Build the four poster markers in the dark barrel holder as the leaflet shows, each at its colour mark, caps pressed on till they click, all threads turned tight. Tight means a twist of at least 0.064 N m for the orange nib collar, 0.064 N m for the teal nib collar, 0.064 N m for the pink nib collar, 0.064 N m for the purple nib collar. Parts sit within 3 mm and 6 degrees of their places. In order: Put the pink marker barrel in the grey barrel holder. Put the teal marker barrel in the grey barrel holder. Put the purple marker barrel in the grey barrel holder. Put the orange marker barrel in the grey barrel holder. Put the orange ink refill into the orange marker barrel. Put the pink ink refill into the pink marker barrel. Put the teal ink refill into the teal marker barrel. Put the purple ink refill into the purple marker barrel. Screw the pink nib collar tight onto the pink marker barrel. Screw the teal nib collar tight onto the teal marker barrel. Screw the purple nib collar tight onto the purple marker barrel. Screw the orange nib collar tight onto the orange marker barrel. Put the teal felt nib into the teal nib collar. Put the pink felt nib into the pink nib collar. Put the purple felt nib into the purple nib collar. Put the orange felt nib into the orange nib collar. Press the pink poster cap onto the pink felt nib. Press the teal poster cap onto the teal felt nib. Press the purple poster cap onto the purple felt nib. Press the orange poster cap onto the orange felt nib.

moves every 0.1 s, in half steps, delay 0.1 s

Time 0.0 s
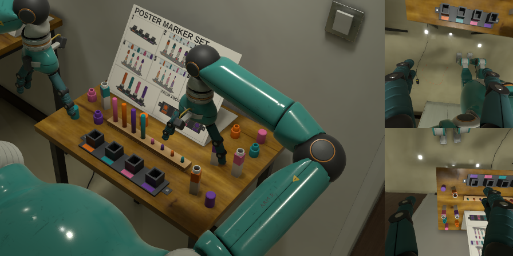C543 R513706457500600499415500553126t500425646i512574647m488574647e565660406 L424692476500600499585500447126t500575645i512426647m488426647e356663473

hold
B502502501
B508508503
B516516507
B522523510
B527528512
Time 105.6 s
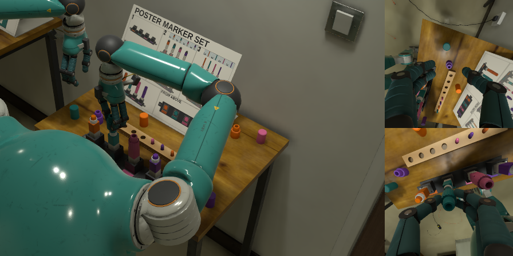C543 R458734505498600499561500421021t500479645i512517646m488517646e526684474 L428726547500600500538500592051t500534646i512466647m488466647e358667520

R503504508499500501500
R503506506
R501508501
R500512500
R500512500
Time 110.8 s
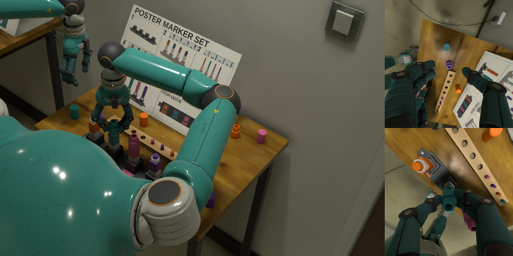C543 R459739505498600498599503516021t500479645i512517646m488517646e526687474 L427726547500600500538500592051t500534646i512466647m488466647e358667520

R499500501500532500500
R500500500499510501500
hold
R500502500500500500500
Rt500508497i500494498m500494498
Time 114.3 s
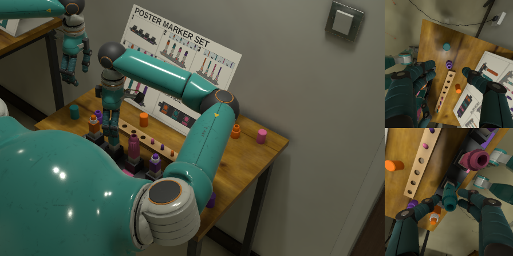C543 R459739506497600499502499400034t500474645i512525646m488525647e526691474 L427726547500600500538500592051t500534646i512466647m488466647e358667519

R499500501500468500500
hold
hold
Rt500501500i500499500m500498500
R501500499500506500500t500505500i500496500m500495500
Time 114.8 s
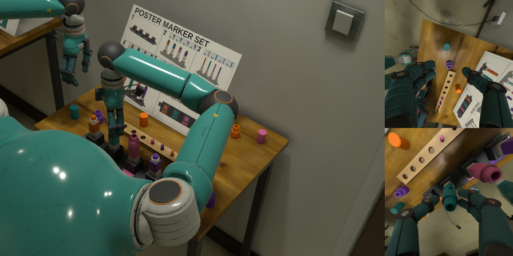C543 R459740506498600498530498405034t500474645i512525646m488525647e526692474 L427726547500600500538500592051t500534646i512466647m488466647e358668520

R500500500500514500500
R500500500500526500500t500505500i500496500m500495500
R500500500500548500500t500505500i500496500m500495500
R500500500499570499500t500505500i500496500m500495500
R500500500499588499500t500499500i500496500m500500499e500494500
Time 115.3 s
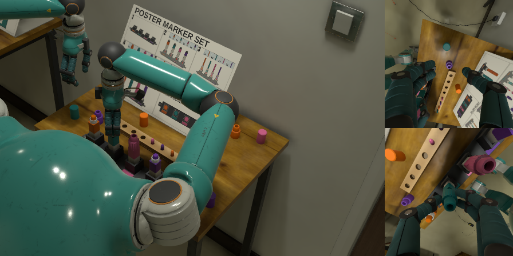C543 R459739506497600498501498400023t500479646i512520646m488520647e526692474 L427726547500600500538500592051t500534646i512466647m488466647e358668520

R500500500499600499500t500503499i500498500m500497499
R501502501496606499500t500508497i500495498m500493498
R501502501496606499500t500514495i500492497m500490497
R500500500497606500500t500514495i500491497m500489497e500494500
R500500500499606499500i500491497
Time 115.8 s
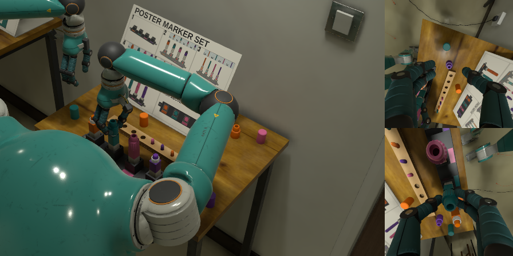C543 R459740506498600498419497442021t500481645i512518646m488519647e526692474 L427726547500600500538500592051t500534646i512466647m488466647e358667520

R501500499499606499500
R501500499497606500500m500489496
R500500500496606499500e500494500
R500500500496606499500
R500500500499606499500
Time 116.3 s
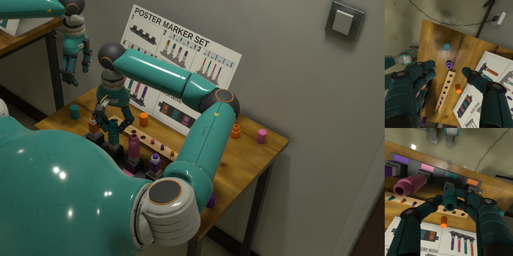C543 R459740506498600498408499539021t500481645i512518646m488518647e526691474 L428726547499600500538500592051t500534646i512466647m488466647e358667520

R500500500499606499500
R500500500497606500500e500494500
R499502499497606500500
R500500500496606499500
R500500500496606499500
